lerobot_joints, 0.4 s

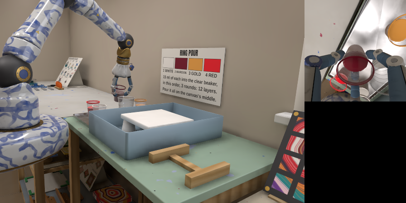R joints -29 29 -18 96 27 57 88, 520 184 115, -1 24 -97, 0 -97 -24, 45, tips 0 -32 146, 27 16 146, -25 14 146. Torso joints 467. Base. Camera 5 -863 290, 56 81 -18, 83 -56 4
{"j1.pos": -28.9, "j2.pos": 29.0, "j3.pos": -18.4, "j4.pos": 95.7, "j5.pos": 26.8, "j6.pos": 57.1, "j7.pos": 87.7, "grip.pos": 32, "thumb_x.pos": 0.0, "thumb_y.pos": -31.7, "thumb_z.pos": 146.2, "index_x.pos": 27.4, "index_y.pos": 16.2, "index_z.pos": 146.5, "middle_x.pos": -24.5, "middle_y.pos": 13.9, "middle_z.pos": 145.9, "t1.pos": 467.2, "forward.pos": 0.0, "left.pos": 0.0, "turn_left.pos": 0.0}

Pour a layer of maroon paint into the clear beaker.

{"j1.pos": -13.4, "j2.pos": 26.6, "j3.pos": -12.4, "j4.pos": 100.9, "j5.pos": 43.9, "j6.pos": 61.1, "j7.pos": 67.1, "grip.pos": 21, "thumb_x.pos": 0.0, "thumb_y.pos": -23.4, "thumb_z.pos": 143.7, "index_x.pos": 16.1, "index_y.pos": 8.6, "index_z.pos": 142.5, "middle_x.pos": -14.9, "middle_y.pos": 9.0, "middle_z.pos": 142.2, "t1.pos": 467.2, "forward.pos": 0.2, "left.pos": 0.1, "turn_left.pos": 0.0}
